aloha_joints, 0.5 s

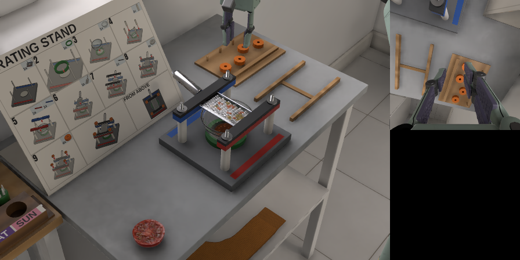R joints 40 106 -76 98 -71 101 -61, 706 103 142, -1 0 -100, 84 54 0, 36. Torso joints 583. Base. Camera -204 772 882, 63 -38 -68, -51 -86 0
[0.691, 1.855, -1.333, 1.707, -1.244, 1.758, -1.064, 0.30, 0.583, 0.000, 0.000, 0.000]

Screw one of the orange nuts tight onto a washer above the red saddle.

[0.717, 1.771, -1.441, 1.493, -1.382, 1.715, -1.297, 0.33, 0.583, 0.000, 0.000, 0.000]
